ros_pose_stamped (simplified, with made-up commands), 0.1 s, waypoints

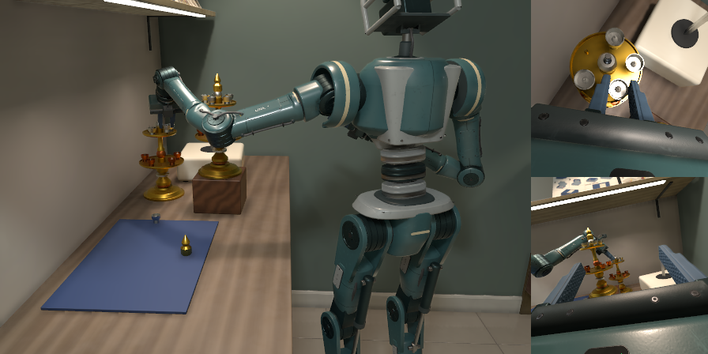R 305 75 306, 46 80 38, 87 -50 1, 110. L 492 620 272, 59 -2 -81, -3 -100 0, 27. Base. Camera -1060 800 577, 90 -32 -31, -33 -94 0
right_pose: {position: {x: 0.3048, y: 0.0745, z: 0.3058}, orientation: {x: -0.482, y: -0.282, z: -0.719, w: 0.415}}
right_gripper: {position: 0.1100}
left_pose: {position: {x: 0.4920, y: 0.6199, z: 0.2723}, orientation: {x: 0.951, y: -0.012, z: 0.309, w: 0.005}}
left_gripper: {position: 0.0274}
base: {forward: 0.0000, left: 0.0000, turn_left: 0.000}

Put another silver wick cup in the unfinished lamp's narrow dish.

right_pose: {position: {x: 0.3047, y: 0.0747, z: 0.3057}, orientation: {x: -0.482, y: -0.282, z: -0.719, w: 0.415}}
left_pose: {position: {x: 0.4914, y: 0.6197, z: 0.2664}, orientation: {x: 0.951, y: -0.013, z: 0.309, w: 0.005}}
left_gripper: {position: 0.0221}
base: {forward: -0.0001, left: 0.0001, turn_left: 0.000}
